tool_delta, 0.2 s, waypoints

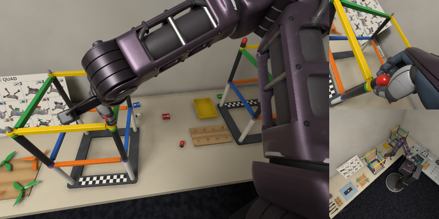R -138 303 257, 0 100 0, -61 0 79, 14, tips 11 25 104, 20 51 105, 5 52 105, -8 36 47, -18 35 43. Base. Head -23 47. Camera 1480, 0 73 68, 100 0 0

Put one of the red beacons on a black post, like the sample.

R501500506500500501486t501517494i499492497m500492497r500499501l501499501 B500501500 E500501
